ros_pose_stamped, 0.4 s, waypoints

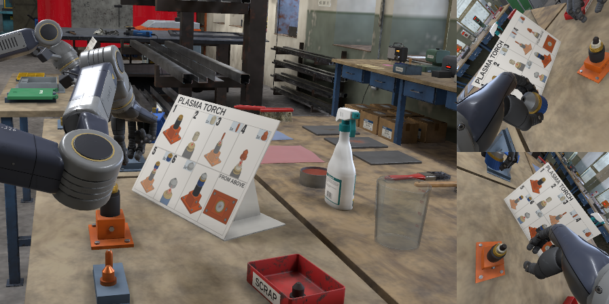R 589 7 200, 4 2 -100, 84 54 5, 23, tips 15 28 125, 24 65 126, 7 66 126, -10 40 66, -21 39 60. L 632 292 219, 1 0 -100, -76 65 -1, 35, tips 15 -21 124, 25 -71 126, 5 -70 126, -11 -43 56, -22 -42 51. Base. Camera 26 -1096 527, 58 78 -25, 81 -59 4
right_pose: {position: {x: 0.5894, y: 0.0065, z: 0.2001}, orientation: {x: 0.481, y: 0.876, z: 0.020, w: 0.013}}
right_gripper: {position: 0.0228}
right_thumb: {thumb_x: 0.0149, thumb_y: 0.0278, thumb_z: 0.1248}
right_index: {index_x: 0.0237, index_y: 0.0654, index_z: 0.1257}
right_middle: {middle_x: 0.0066, middle_y: 0.0658, middle_z: 0.1255}
right_ring: {ring_x: -0.0096, ring_y: 0.0401, ring_z: 0.0658}
right_little: {little_x: -0.0210, little_y: 0.0388, little_z: 0.0597}
left_pose: {position: {x: 0.6319, y: 0.2915, z: 0.2189}, orientation: {x: -0.420, y: 0.908, z: -0.002, w: 0.003}}
left_gripper: {position: 0.0345}
left_thumb: {thumb_x: 0.0152, thumb_y: -0.0207, thumb_z: 0.1244}
left_index: {index_x: 0.0245, index_y: -0.0708, index_z: 0.1256}
left_middle: {middle_x: 0.0052, middle_y: -0.0698, middle_z: 0.1257}
left_ring: {ring_x: -0.0105, ring_y: -0.0427, ring_z: 0.0556}
left_little: {little_x: -0.0222, little_y: -0.0421, little_z: 0.0507}
base: {forward: 0.0000, left: 0.0000, turn_left: 0.000}

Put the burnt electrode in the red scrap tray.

right_pose: {position: {x: 0.5675, y: 0.0585, z: 0.1913}, orientation: {x: 0.471, y: 0.882, z: 0.020, w: 0.012}}
right_gripper: {position: 0.0227}
right_thumb: {thumb_x: 0.0149, thumb_y: 0.0277, thumb_z: 0.1249}
right_index: {index_x: 0.0236, index_y: 0.0654, index_z: 0.1257}
right_middle: {middle_x: 0.0065, middle_y: 0.0659, middle_z: 0.1255}
right_little: {little_x: -0.0207, little_y: 0.0387, little_z: 0.0598}
left_pose: {position: {x: 0.6318, y: 0.2920, z: 0.2191}, orientation: {x: -0.420, y: 0.908, z: -0.002, w: 0.003}}
left_gripper: {position: 0.0199}
left_thumb: {thumb_x: 0.0199, thumb_y: -0.0609, thumb_z: 0.1093}
left_index: {index_x: 0.0208, index_y: -0.0480, index_z: 0.1184}
left_middle: {middle_x: 0.0051, middle_y: -0.0508, middle_z: 0.1185}
left_ring: {ring_x: -0.0108, ring_y: -0.0430, ring_z: 0.0553}
left_little: {little_x: -0.0216, little_y: -0.0416, little_z: 0.0512}
base: {forward: 0.0001, left: -0.0001, turn_left: 0.000}
